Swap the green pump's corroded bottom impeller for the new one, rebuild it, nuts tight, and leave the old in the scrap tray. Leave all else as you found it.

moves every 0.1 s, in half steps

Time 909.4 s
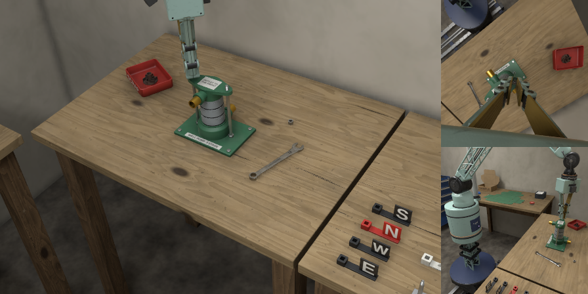C542 R469704549500600500488500599011e419551467

R500500500500582500500
R500500500500580500500
R500500500500580500500
R500500500500582500500
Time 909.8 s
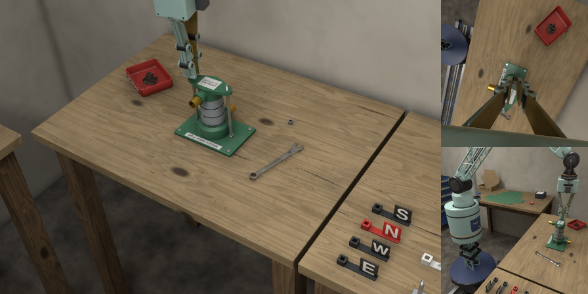C542 R469704549500600500547500588011e419551467

R500500500500582500500
R500500500500582500500
R500500500500582500500
R500500500500582500500
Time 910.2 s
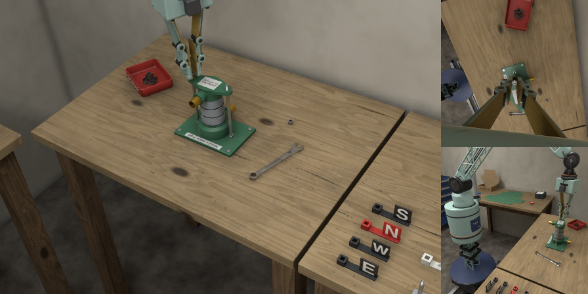C542 R469704549500600500586500551011e419551467

R500500500500582500500
R500500500500582500500
R500500500500582500500
R500500500500566500510
